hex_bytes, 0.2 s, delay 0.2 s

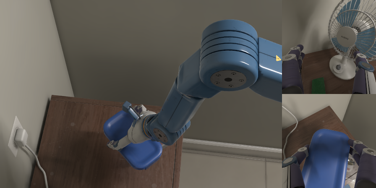R -38 1173 516, -48 82 32, 57 1 82, 92, tips 0 -56 146, 12 53 147, -12 55 146. L -28 1049 -6, -84 24 49, 50 1 86, 126, tips 0 75 145, 12 -74 147, -12 -74 147. Camera 1304, 1 88 47, 100 -1 0

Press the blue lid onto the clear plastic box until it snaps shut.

7907FE7D99E07D158C632800800800800800800800800800800800800800800800000800800800800800800800800800
